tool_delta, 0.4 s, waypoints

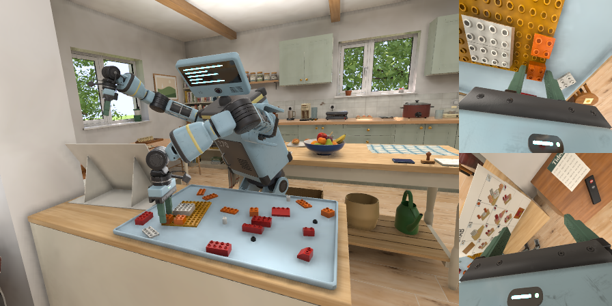R -647 19 1255, -22 97 -12, -50 -1 86, 110. L -239 373 761, 1 100 0, -20 0 -98, 39. Base. Camera 407, -1 21 98, 100 5 0

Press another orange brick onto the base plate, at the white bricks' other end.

R499500499500499500500 L500500488501500499500 B500500500
